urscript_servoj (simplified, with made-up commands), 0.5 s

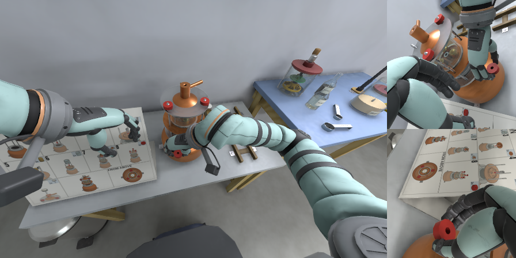R joints 63 46 -41 136 88 -101 50, 409 -43 145, 13 -5 -99, 39 92 0, 21, tips 12 23 104, 20 58 105, 6 57 104. L joints 106 74 -57 140 113 -80 72, 383 75 283, 0 0 -100, -66 75 0, 36, tips 13 -15 104, 20 -64 106, 6 -63 105. Torso joints 144. Base. Head -14 37. Camera 212 -21 526, 59 -19 -78, -23 -97 6
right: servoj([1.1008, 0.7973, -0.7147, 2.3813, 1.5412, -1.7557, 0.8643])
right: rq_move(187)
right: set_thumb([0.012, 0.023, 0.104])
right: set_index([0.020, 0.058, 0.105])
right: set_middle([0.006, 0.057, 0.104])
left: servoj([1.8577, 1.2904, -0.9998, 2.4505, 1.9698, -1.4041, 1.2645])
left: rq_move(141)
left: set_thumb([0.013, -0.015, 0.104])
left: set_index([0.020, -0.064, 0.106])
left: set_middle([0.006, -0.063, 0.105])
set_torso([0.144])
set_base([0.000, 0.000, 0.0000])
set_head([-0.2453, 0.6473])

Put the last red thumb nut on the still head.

right: servoj([1.5355, 0.8183, -0.6130, 2.0981, 2.0144, -1.8499, 0.8304])
right: rq_move(234)
right: set_thumb([0.014, 0.035, 0.101])
right: set_index([0.019, 0.050, 0.103])
right: set_middle([0.005, 0.051, 0.103])
left: servoj([1.8592, 1.2909, -0.9992, 2.4510, 1.9712, -1.4044, 1.2652])
left: set_thumb([0.012, -0.016, 0.105])
left: set_index([0.020, -0.063, 0.106])
left: set_middle([0.006, -0.064, 0.105])
set_base([0.000, 0.000, 0.0001])
set_head([-0.2453, 0.6490])
